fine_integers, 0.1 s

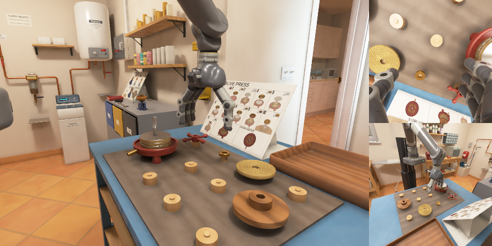R 603 -255 167, 0 2 -100, 2 100 2, 125, tips 0 -76 176, 30 73 178, 0 73 178, -30 73 178. Base. Camera 21 -589 324, 79 57 -24, 58 -81 -1
60294,-25493,16657,264,31389,382,12549,0,-7564,17572,3034,7318,17830,0,7315,17778,-3034,7303,17810,0,0,0

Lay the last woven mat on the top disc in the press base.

60876,-30395,14842,398,31371,242,12601,0,-7597,17565,3034,7383,17833,0,7351,17772,-3034,7307,17810,10,-1,-3
